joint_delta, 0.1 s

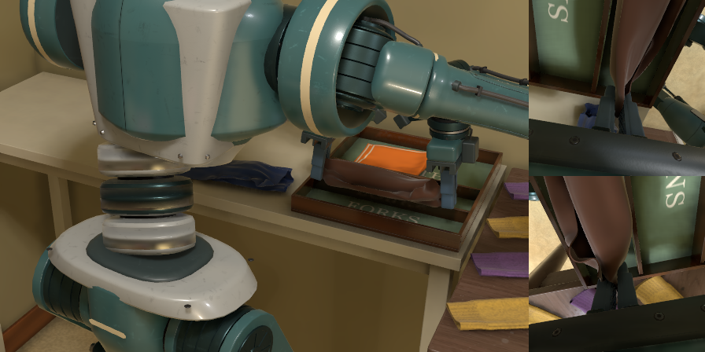R joints 61 58 -80 116 66 -88 -39, 386 -264 61, 1 -11 -99, 99 12 0, 4. L joints 83 5 -105 95 82 -81 8, 361 -29 60, -2 10 -99, -99 -12 1, 7. Torso joints 378. Base. Camera -775 -621 719, 75 47 -46, 53 -85 1

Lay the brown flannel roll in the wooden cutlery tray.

R497504499501497504498501 L497497499501497501504499 B500500500
